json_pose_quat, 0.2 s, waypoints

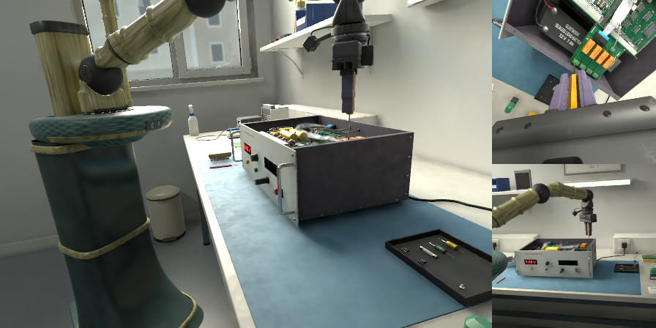R 727 92 242, 0 0 -100, -6 100 0, 15. Camera 855 -537 307, -51 82 -27, 86 51 -8
{"arm": {"position": [0.727, 0.092, 0.242], "rotation": [0.000, 0.029, -1.000, -0.002], "gripper": 0.015}}

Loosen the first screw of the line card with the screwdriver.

{"arm": {"position": [0.727, 0.091, 0.241], "rotation": [0.001, 0.199, -0.980, -0.002], "gripper": 0.000}}
